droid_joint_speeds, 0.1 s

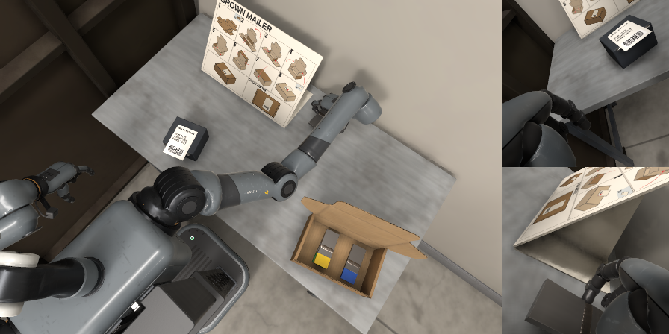R joints -32 44 85 60 71 -91 -72, -13 -789 842, 2 -1 -100, 98 -21 2, 24, tips 17 19 111, 26 74 112, 6 45 64, -14 43 56. L joints 79 60 -83 142 59 -51 40, 376 -43 953, 0 6 -100, -38 93 5, 52, tips 17 0 124, 28 -93 125, 6 -44 75, -13 -41 67. Torso joints 630. Base. Camera -153 -211 1827, 20 -24 -95, -74 -67 1

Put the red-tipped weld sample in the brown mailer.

[-0.16, 0.36, 0.40, -0.26, 0.35, -0.31, -0.01, 0.91, 0.000, 0.000, 0.000, 0.000, 0.000, 0.000, 0.000, 0.000, 0.000, 0.000, 0.000, 0.000, 0.00, 0.01, 0.00, 0.00, 0.00, 0.01, -0.01, 0.46, 0.000, 0.000, 0.000, 0.000, 0.000, 0.000, 0.000, 0.000, 0.000, 0.000, 0.000, 0.000, 0.000, 0.000, 0.000, 0.00]
